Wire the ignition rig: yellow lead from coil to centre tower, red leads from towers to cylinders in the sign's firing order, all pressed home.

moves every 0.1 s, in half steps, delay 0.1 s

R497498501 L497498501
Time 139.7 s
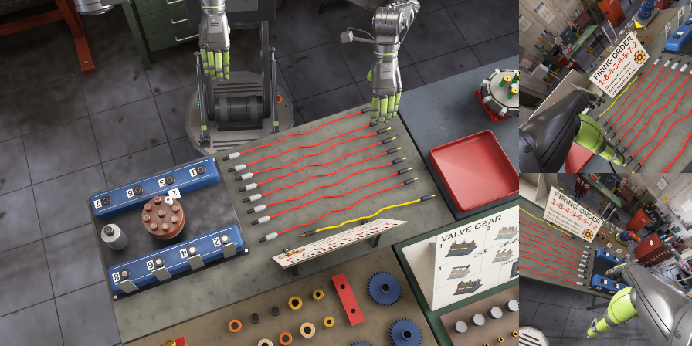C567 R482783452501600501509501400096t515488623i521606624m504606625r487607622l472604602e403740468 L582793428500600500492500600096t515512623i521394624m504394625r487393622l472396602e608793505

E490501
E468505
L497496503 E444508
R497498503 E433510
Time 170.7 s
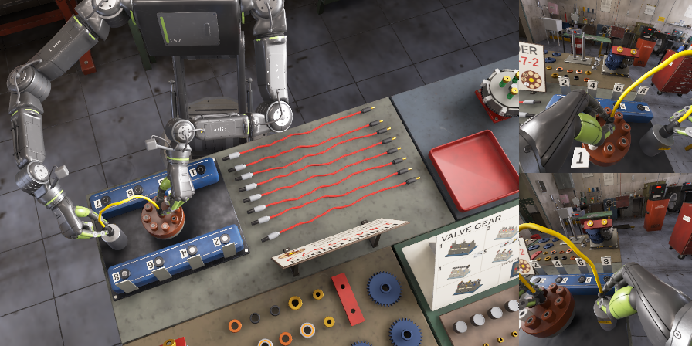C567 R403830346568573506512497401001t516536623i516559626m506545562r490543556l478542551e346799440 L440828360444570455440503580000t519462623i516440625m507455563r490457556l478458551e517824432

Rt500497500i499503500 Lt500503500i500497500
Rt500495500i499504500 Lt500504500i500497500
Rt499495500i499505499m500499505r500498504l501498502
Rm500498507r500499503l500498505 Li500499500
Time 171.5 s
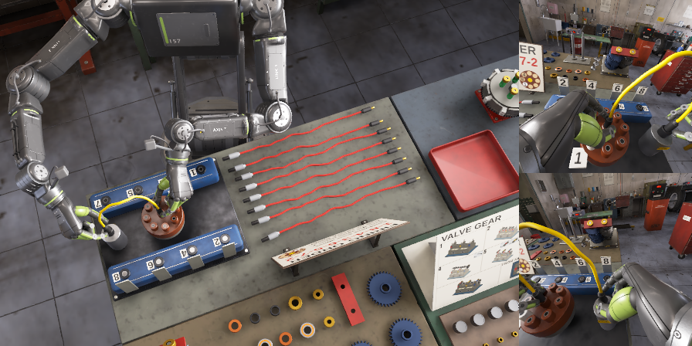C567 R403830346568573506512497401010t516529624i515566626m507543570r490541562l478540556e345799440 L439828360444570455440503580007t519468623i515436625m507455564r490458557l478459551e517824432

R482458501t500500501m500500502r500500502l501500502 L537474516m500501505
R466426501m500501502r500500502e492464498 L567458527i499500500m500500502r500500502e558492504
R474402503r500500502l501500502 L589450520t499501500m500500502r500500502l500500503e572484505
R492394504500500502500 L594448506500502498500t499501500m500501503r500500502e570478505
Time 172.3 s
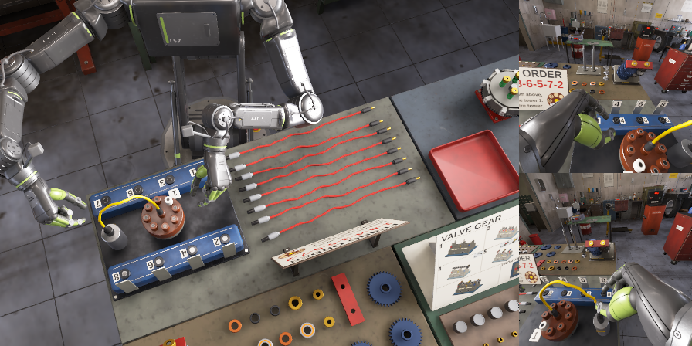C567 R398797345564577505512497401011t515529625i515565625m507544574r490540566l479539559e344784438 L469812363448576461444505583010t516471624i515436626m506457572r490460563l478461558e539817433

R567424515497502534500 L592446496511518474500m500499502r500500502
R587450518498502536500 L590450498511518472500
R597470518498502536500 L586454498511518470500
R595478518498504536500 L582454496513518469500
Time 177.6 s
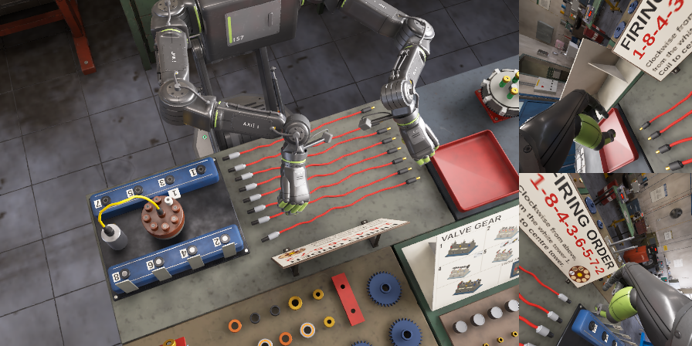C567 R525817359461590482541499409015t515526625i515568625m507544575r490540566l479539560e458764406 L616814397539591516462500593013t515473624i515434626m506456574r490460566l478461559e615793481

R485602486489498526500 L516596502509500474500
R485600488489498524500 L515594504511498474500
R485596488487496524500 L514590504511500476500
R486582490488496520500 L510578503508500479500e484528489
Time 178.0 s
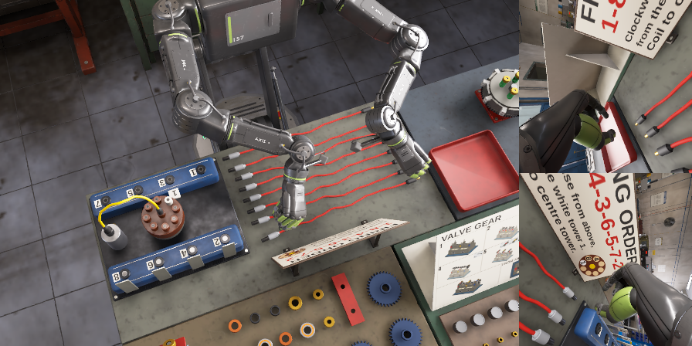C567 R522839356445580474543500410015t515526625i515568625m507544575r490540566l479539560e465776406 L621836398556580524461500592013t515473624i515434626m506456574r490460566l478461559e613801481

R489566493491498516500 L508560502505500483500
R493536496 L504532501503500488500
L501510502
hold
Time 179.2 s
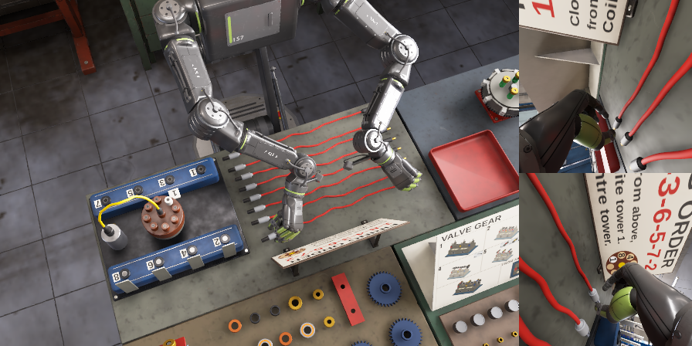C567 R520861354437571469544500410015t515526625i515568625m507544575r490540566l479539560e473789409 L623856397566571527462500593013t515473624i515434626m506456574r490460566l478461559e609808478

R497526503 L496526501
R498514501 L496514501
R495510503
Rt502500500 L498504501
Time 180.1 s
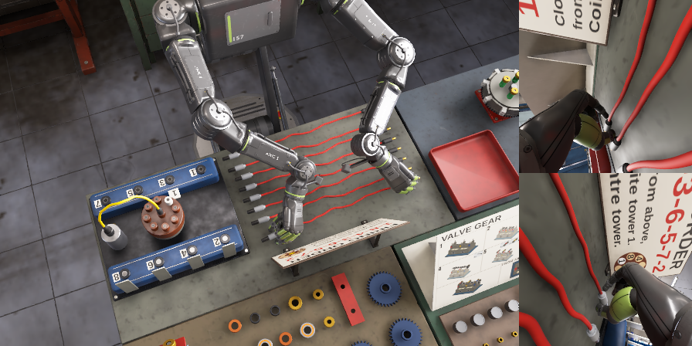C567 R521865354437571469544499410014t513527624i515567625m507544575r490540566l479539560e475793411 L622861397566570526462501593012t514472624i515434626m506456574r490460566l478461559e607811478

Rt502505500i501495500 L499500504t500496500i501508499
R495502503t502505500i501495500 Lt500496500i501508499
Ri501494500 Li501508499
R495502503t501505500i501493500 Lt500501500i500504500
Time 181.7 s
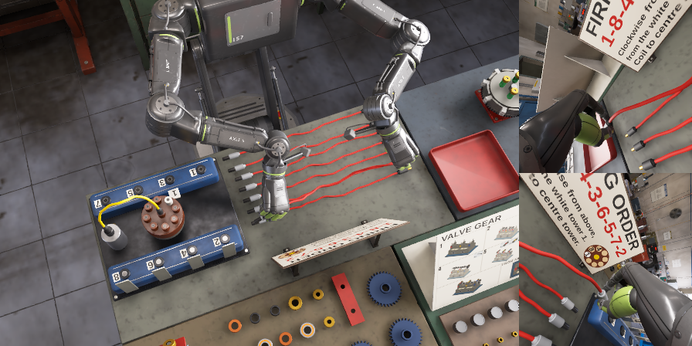C567 R514837362466592482541498409002t514535624i515560626m507544568r490540559l479540554e447774404 L610832402536592514463500593002t514466624i516442626m506456565r490460558l479459553e616801486

R478410529516502465500e423468510 L454410517486500536500t504482493i503519492m500499498r500499499
R479412532516502465500t504522491m500500497l500501498e428472514 L450412515486500538500t504484494i503517493
R481410532516502463500e431480517 L449414513486500538500t504481493i503518492r499499499
R483412533516502463500i504477490m500501498r499501499l500501499e437486518 L449414513488500536500t504483495i503516494r499499499
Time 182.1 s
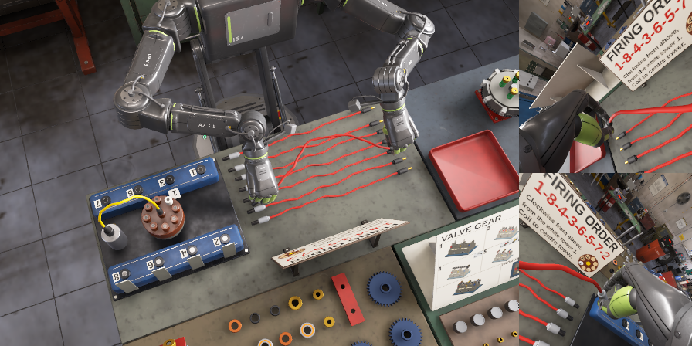C567 R510818368491599493539497408002t514535624i516561626m507544564r490541557l478541552e430768406 L599815405510599504464500593003t515466624i516443625m506455563r490459557l478458551e618797489

R485412533516502465500e443488518 L447414512488502536500t502490497i501509497m500500499l500500499e504478495
R489416534516500465500t502515495i502483494r499501499e452490518 L445416512486502536500r500498499
R491420535516500465500t502509497i501489496r500502499 L443424511486500536500
R492428537516502463500t502510497 L440432508486500538500
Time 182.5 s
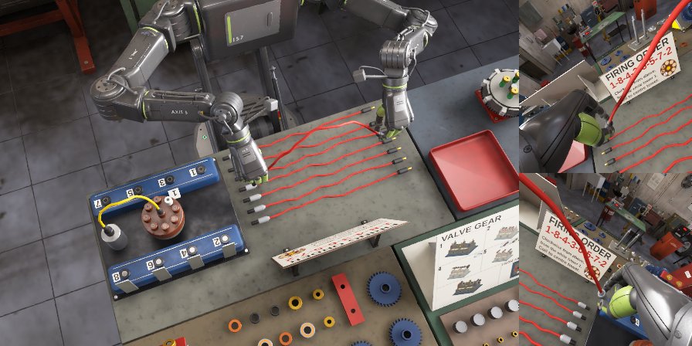C567 R509800375518598505538498407003t514535624i516560626m507545563r490542556l478542551e417765410 L586797407483598494465500594003t515466624i516442626m507455562r490457556l478458551e619792488

R494436538516502463500 L438440508486500538500
R496444538516502465500 L436448507486500538500
R498452537516502465500 L434456507486502536500
R500458537516502465500 L432462506486502536500
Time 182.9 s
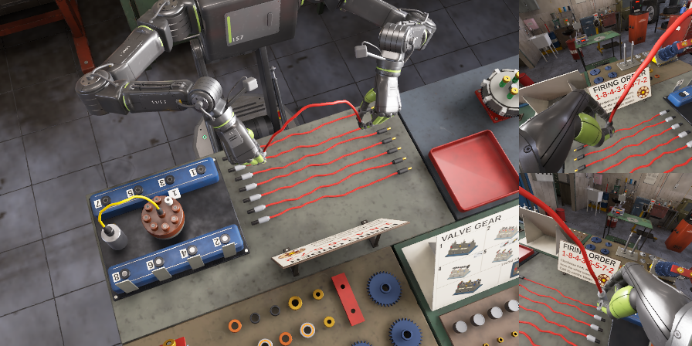C567 R509786383543589515535499406004t515534624i516560626m507545563r490543556l478542551e408766414 L572785408458589484465500594003t515466624i516442626m507455562r490457555l478458550e618793486

R502460540514500464500 L432466506486500536500
R504462540514500464500 L432468506486500538500
R502472532512502472500 L447474506490500528500
R500486516 L474486503496502514500
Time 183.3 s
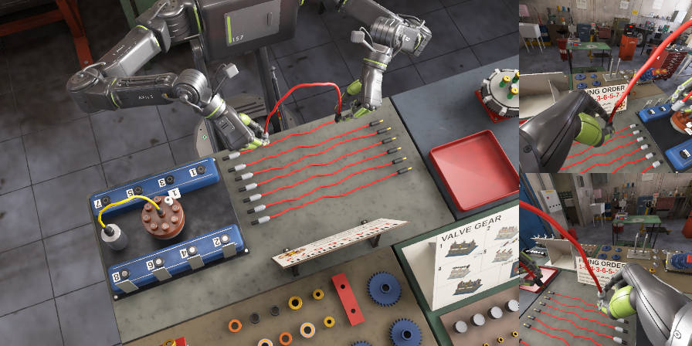C567 R510777391564573523534500406004t515534624i516560626m507545563r490543556l478542551e400770417 L556777408436573476466500594003t515466624i516442626m507455562r490457555l478458550e616797484

hold
R501498502500498500500
L501500502
hold
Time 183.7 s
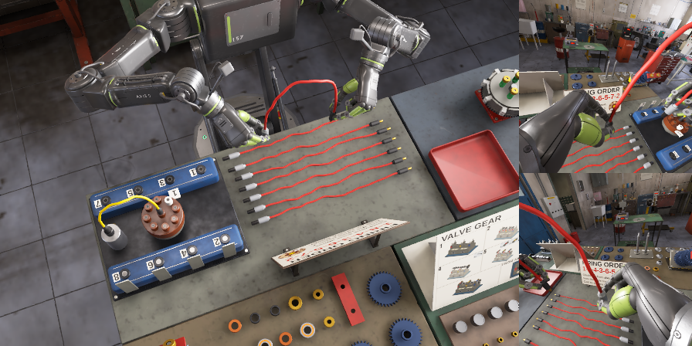C567 R510777392567571524534500406004t515534624i516560626m507545563r490543556l478542551e399771418 L554776408433571476466500594003t515466624i516442626m507455562r490457555l478458550e615798483

R499498502
hold
L501498502
hold
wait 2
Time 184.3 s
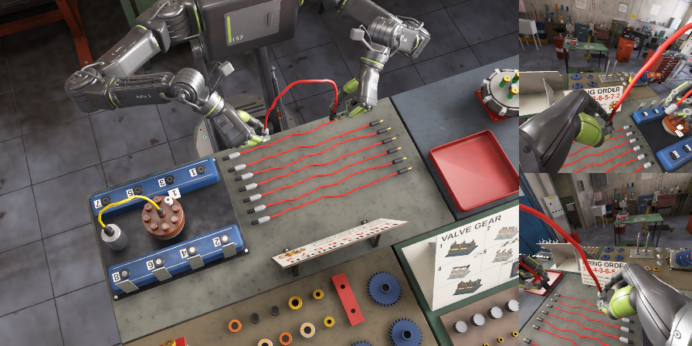C567 R510777392567571524534500406004t515534624i516560626m507545563r490543556l478542551e399771418 L555776408434571477466500594003t515466624i516442626m507455562r490457555l478458550e615798483

L499498504 B500498500
B498490499
B496479497
Rt502512497i501490497 B494468496
B493459494
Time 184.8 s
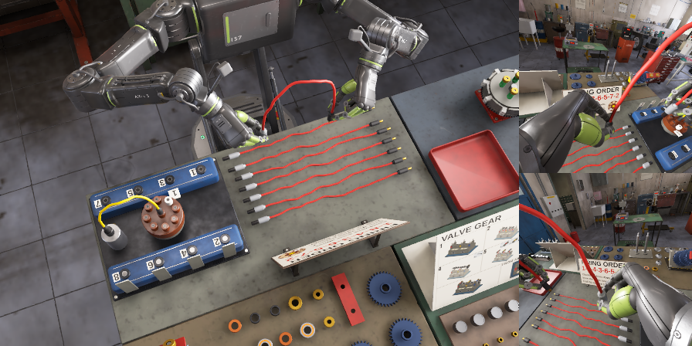C567 R508777392566571524534500406004t515534624i516560626m507545563r490543556l478542551e394771418 L552777408433570477467500594003t515466624i516442626m507455562r490457555l478458550e611798482

B491451493
B490445492
B489441492
B489440492
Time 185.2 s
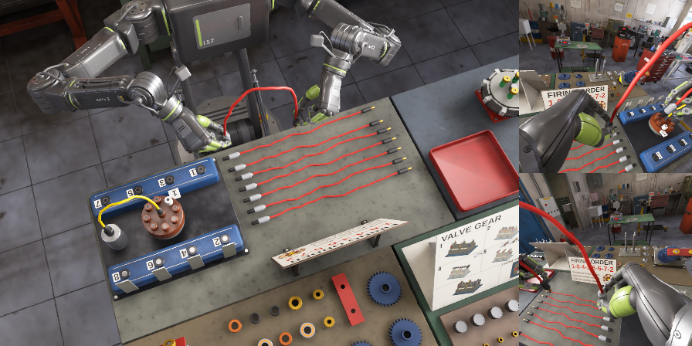C567 R483777388567571523532500405004t515535624i515561626m507545563r490543556l478542551e372771417 L528776403433571478469500595003t515466624i516442626m507455562r490457555l478458550e590798476

B489441492
B489443492
B490447493
B492455494
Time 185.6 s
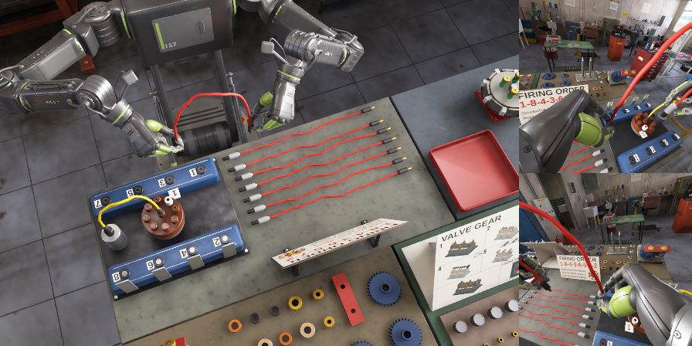C567 R454777384568571521530500404004t515535624i515561626m507545563r490543556l478542551e344771415 L499776398433571480471500596003t515466624i516442626m507455562r490457555l478458550e564798470

B493463495
B495472496
B497483498
hold
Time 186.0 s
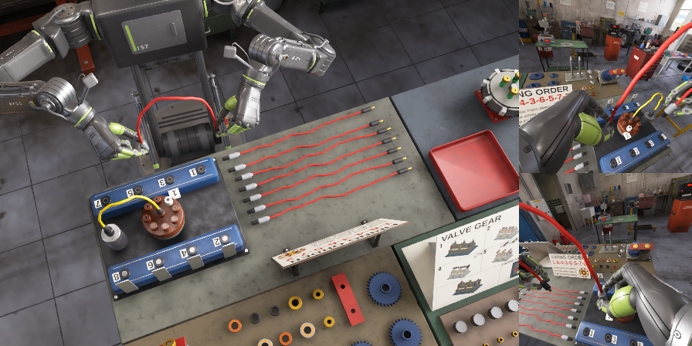C567 R435777382568570520528500404004t515535624i515561626m507545563r490543556l478542551e327770415 L480776395432571481472500596003t515466624i516442626m507455562r490457555l478458550e546799467

hold
hold
hold
hold
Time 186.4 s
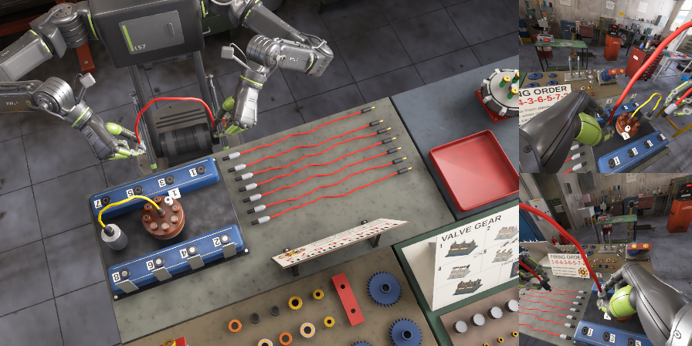C567 R435777382568571520528500404004t515535624i515561626m507545563r490543556l478542551e325770414 L480777395432571481472500596003t515466624i516442626m507455562r490457555l478458550e545799466

hold
hold
hold
hold
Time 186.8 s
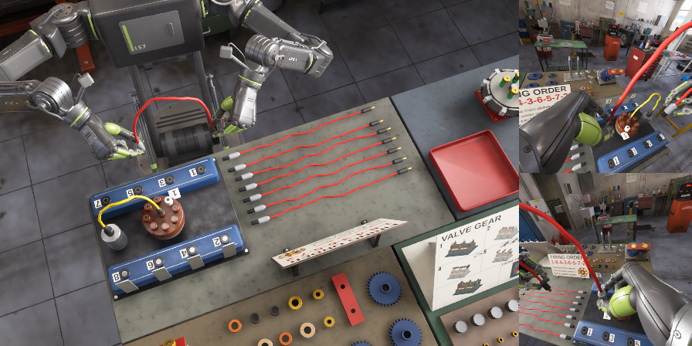C567 R433777382568571520528500404004t515535624i515561626m507545563r490543556l478542551e325771415 L479776395432571481473500596003t515466624i516442626m507455562r490457555l478458550e545798466

R531498476500504500500 L510498480500484500500
R561498449500506500500 L517500457500470500500
R576500436500508502500t501512496i502488496 L522500443500464500500t501489497i502511496
R577498434500508500500t501514495i502486495 L522500443500462500500t501490497i502510497
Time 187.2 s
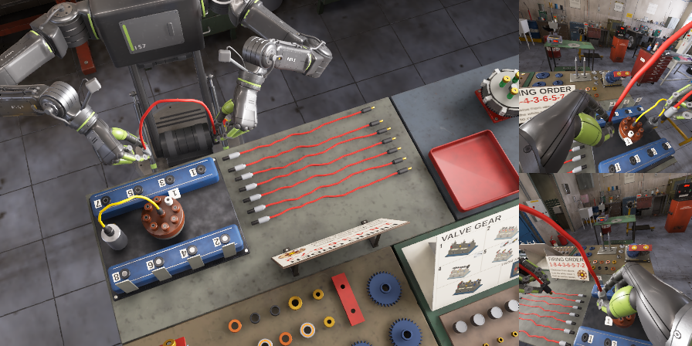C567 R440776377568571519526500403004t515535624i515561626m507545563r490543556l478542551e331770410 L481776391435571474462500593003t515466624i516442626m507455562r490457555l478458550e544798464

R574496438500510500500t502517494i503483494 L519500447500462500500t501487496i502512496m500500501
R571498441500510500500t502519493i503481493e582488470 L516498450498462500500t501485495i502514495
R572500439498510500500t503521492i504479492e585486474 L517500448498462500500t501487496i502512495
R572504437498508500500t503523491i504477491e584492480 L519504447500462500500t502485495i503515494
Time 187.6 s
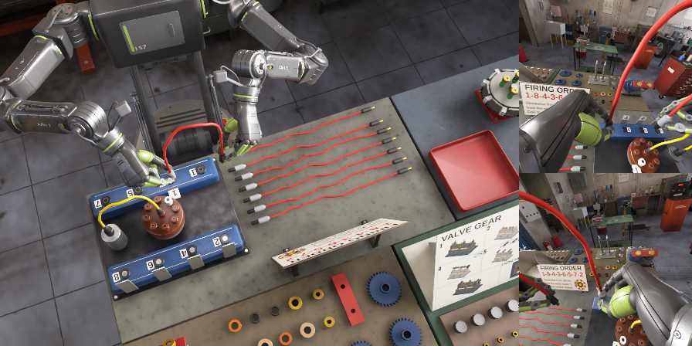C567 R456777362569571515520502402003t515535624i515561626m507545563r490543556l478542551e349768402 L486777377445571457438500579003t515466624i516442626m507455563r490457555l478458550e539795458

R574514438498508500500 L519516445500462500500t502488496i502512495
R570526439498510500500 L517524448500464500500t501489497i501511497
R555552452500508500500 L512544460500470500500t502489497
R537578467500506500500 L508564473500480500500t501490497i501510497
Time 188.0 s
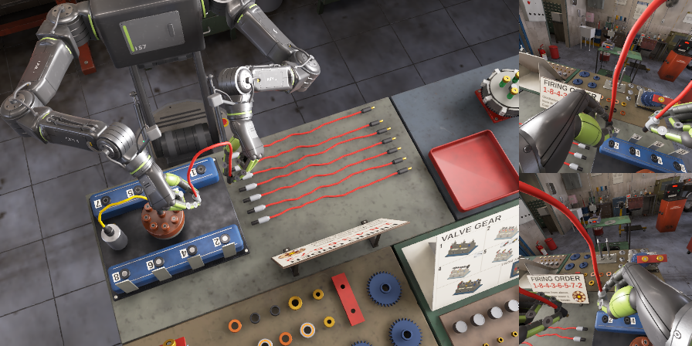C567 R472781348569571511515501401003t515535624i515561626m507545563r490543556l478542551e367767398 L491780364458571443419500559003t515466624i516442625m507455563r490457555l478458550e533794451

R518598483 L502578488498490500500i502511496e500540512
R505604497t502516494i503484494 L498582500
R496606501t501514495i502486495e493550496 L497584504
R496606501t501510497i501489497 L497584504
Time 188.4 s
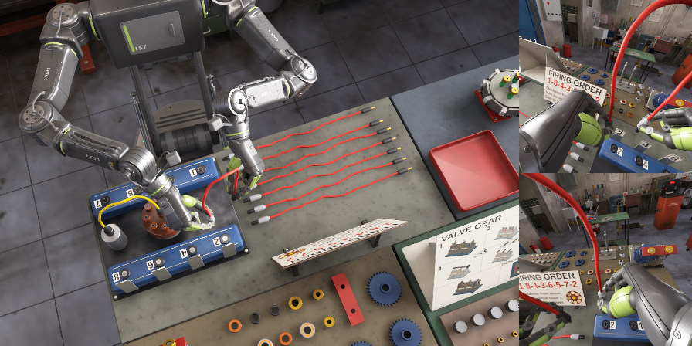C567 R478801344570571510512502401003t515535624i516561626m507545563r490543556l478542551e372777397 L492796360464570439414500551003t515466624i516441626m507455563r490457555l478458550e532802452

R498600500 L497578504
R498590500 L497562504
R486584497 L499540504
R469576492e485536505 L500520502
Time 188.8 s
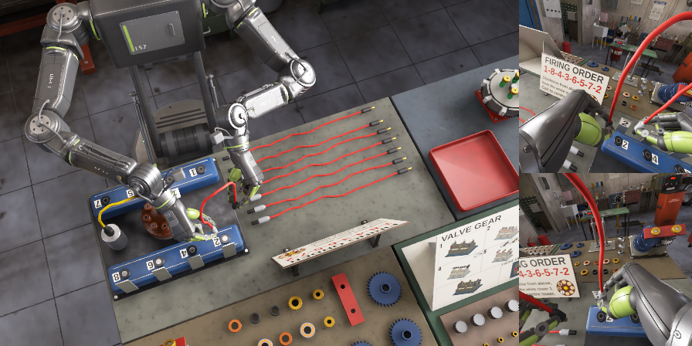C567 R477823344570571510512502401003t514535624i515561626m507545563r490543556l478542551e371788397 L492813360464570439414500551003t515466624i516442626m507455563r490457555l478458550e533811457

R445552481e468520506 L498506502e502496500
R430528473e458508506 Le500494498
R435512477e462502505
R450508484
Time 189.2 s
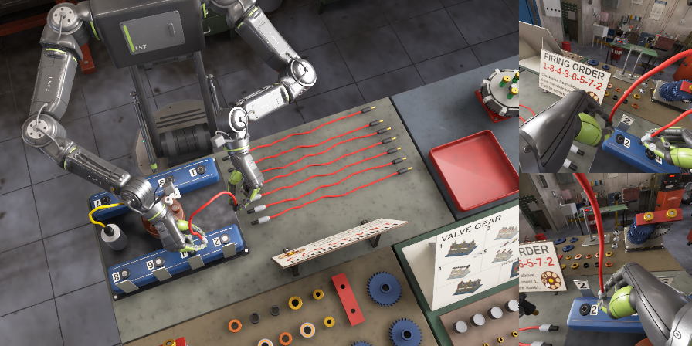C567 R467835340570571510512502401003t514535624i515561626m507545563r490543556l478542551e365793399 L492816360464570439414500551003t515466624i516442626m507455563r490457555l478458550e533812458

R475502493
R490498498
hold
hold
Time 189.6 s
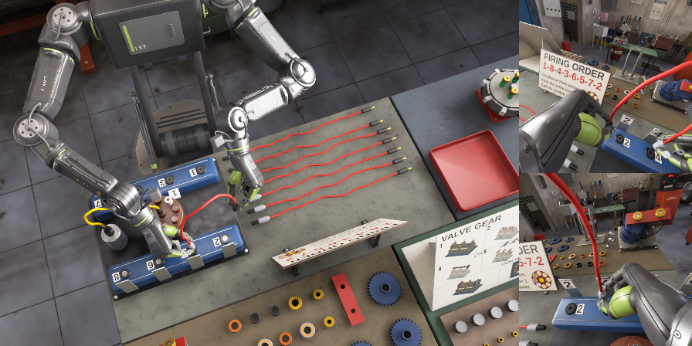C567 R461836337570571510512502401004t514535624i515561626m507545563r490543556l478542551e360793399 L492816360464570439414500551003t515466624i516442626m507455563r490457555l478458550e533812458

hold
R499496504
hold
L498496502
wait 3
R493502505
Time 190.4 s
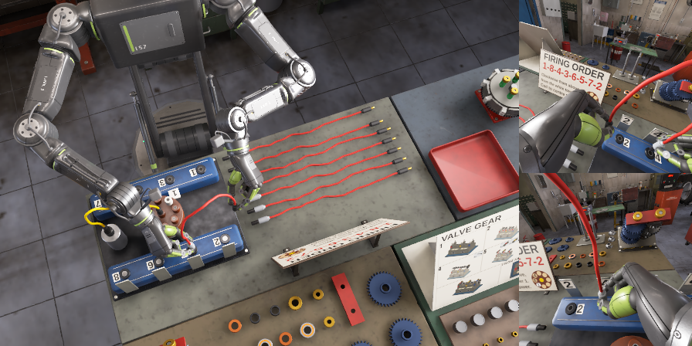C567 R461836337570571510512502401004t514535624i515561626m507545563r490543556l478542551e360793399 L492816360464570439414500551003t515466624i516442626m507455563r490457555l478458550e533812458

R489506506
R489510506
R493512503
R498510502
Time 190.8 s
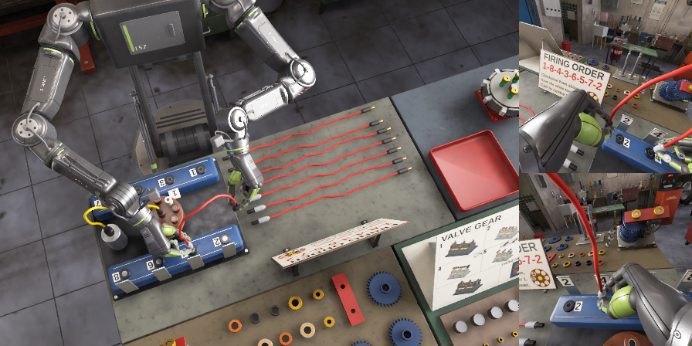C567 R459838338570571510512502401004t514535624i515561626m507545563r490543556l478542551e359794400 L492816360464570439414500551003t515466624i516442626m507455563r490457555l478458550e533812458

R500506502
R500506502
R499506504
R499504504
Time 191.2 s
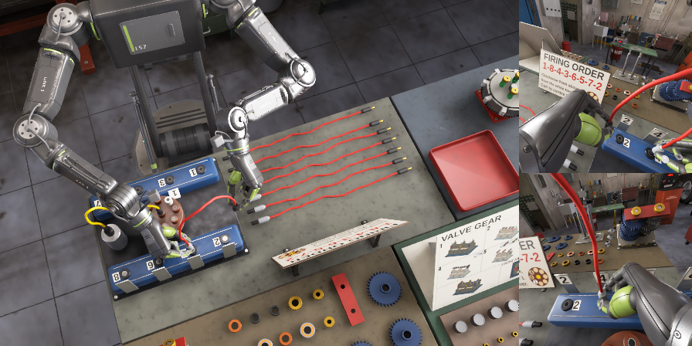C567 R459840338570571510512502401004t514535624i515561626m507545563r490543556l478542551e359795400 L492816360464570439414500551003t515466624i516442626m507455563r490457555l478458550e533812458

R499504504
hold
R500498502 Lt502490497i501510497
hold
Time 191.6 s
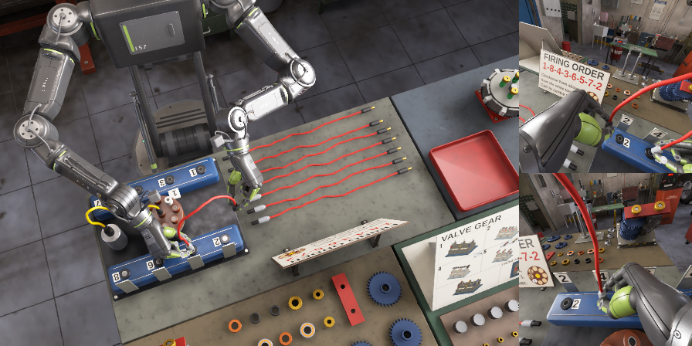C567 R459841338570571510512502401004t514535624i515561626m507545563r490543556l478542551e359796400 L492816360464570439414500551003t515466624i516442626m507455563r490457555l478458550e533812458

hold
hold
hold
R502506502t502512496i502486495
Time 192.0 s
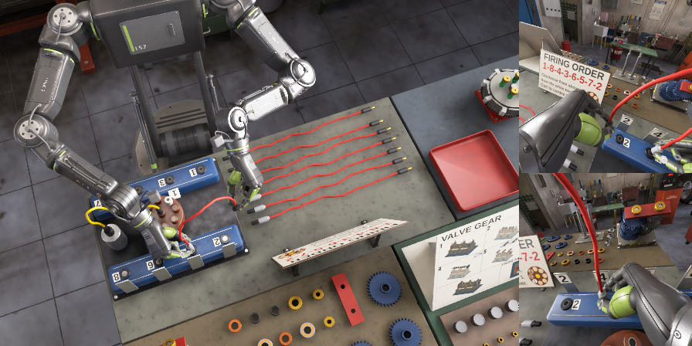C567 R459841338570571510512502401004t514535624i515561626m507545563r490543556l478542551e359796400 L492816360464570439414500551003t516466624i516441626m507455563r490457555l478458550e533812458

R502518502t502517494i503482493
R499530506
R496540511t502521492i504479492
R495540515t502525490i504476490
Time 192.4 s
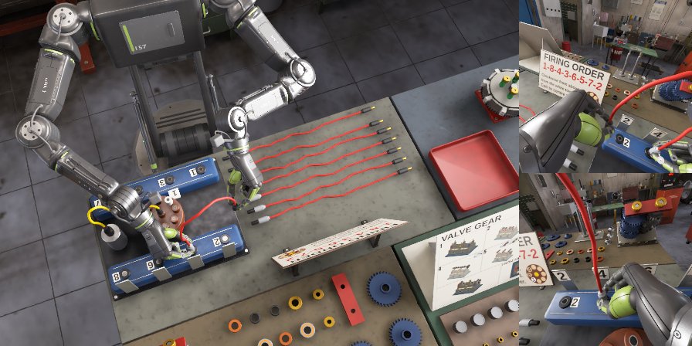C567 R460844338570571510512501401003t515535624i515561625m507545563r490543556l478542551e360798400 L492815360464570439414500551003t516466624i516441626m507455563r490457555l478458550e533812458

R492544519t502528488i505472487
R497542514t502529486i503467483
R505538507t501530484i500463480
R500540500t502531484i505460479e514510501
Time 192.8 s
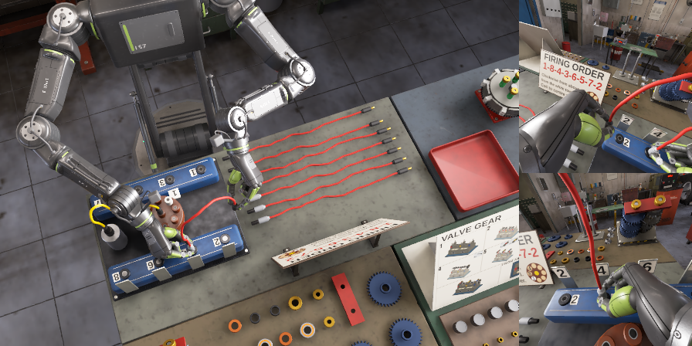C567 R459846339571570509512500401000t517539623i517564626m507545563r490543556l478542551e359800401 L492815360464570439414500551003t516466624i516441626m507455563r490457555l478458550e533812458

R492532498t503531483e506504501
R485534503t503532483e497510504
R482534509e491510504
R488534510
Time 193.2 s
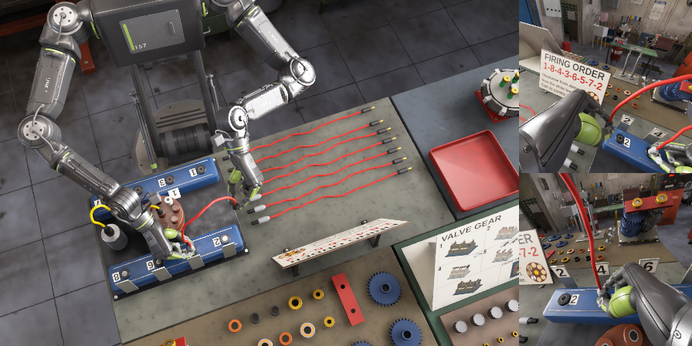C567 R460846338571570509513500401000t517538623i516563626m507545563r490543556l478542551e360799401 L492815361464570439414500551003t516466624i516441626m507455563r490457555l478458550e533812458

R492530511
R497514505503502505500
R500498500
R500496500
